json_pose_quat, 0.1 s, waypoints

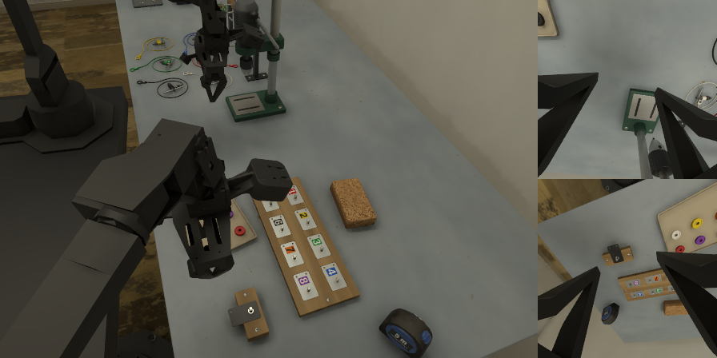R 352 -20 167, 5 -4 -100, -8 100 -5, 66. L 403 416 129, -4 -1 -100, -2 100 -1, 66. Camera 360 -272 612, 18 63 -76, 97 -22 4
{"right": {"position": [0.352, -0.020, 0.167], "rotation": [0.026, -0.039, 0.999, -0.023], "gripper": 0.066}, "left": {"position": [0.403, 0.416, 0.129], "rotation": [0.019, 0.010, -1.000, 0.003], "gripper": 0.066}}

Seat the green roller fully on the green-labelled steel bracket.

{"left": {"gripper": 0.055}}
